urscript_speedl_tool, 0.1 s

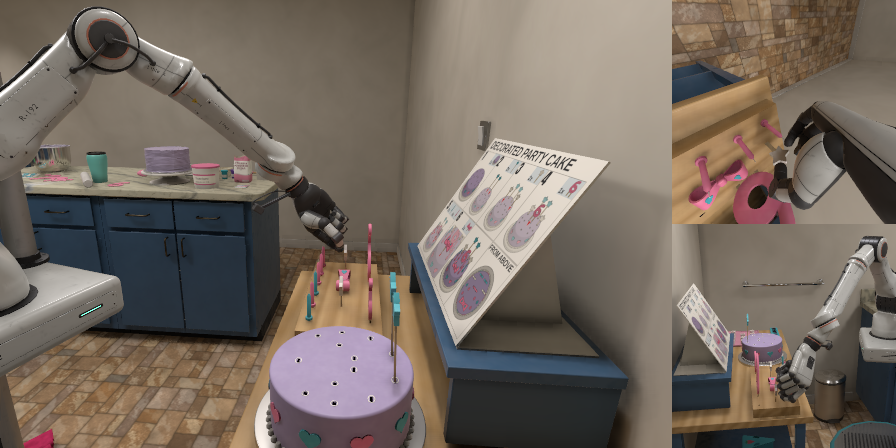R 28 352 970, 73 57 -38, 3 52 85, 20, tips 24 37 155, 24 96 156, 9 62 105, -14 57 94, -30 55 84. Camera 1306, 1 28 96, 100 -2 0

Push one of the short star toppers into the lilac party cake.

speedl(in_tool([-0.014, 0.000, 0.036, 0.00, 0.00, 0.00]), a=5)
rq_move(226)
set_thumb([0.000, 0.062, 0.000])
set_index([0.000, -0.020, 0.001])
set_middle([0.000, 0.000, 0.000])
set_ring([0.000, 0.000, 0.000])
set_little([0.000, 0.000, 0.000])
